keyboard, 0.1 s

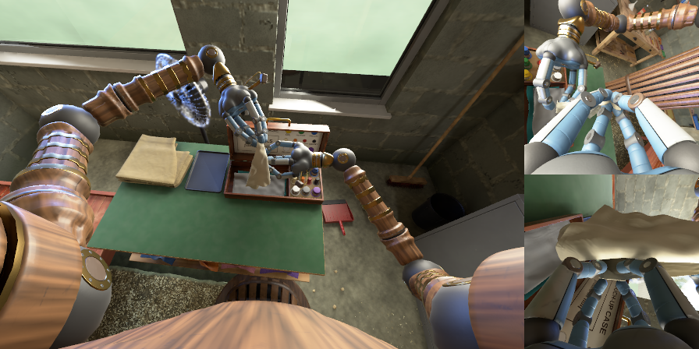R 22 660 486, -93 30 23, -4 -67 74, 32, tips 0 -26 179, 26 0 178, 0 26 179, -26 0 179. L -12 489 442, 52 52 -68, 42 -85 -33, 0, tips 0 10 180, 13 3 182, -1 -8 183, -14 -3 182. Camera 1707, 0 85 53, 100 0 0

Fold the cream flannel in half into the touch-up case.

-
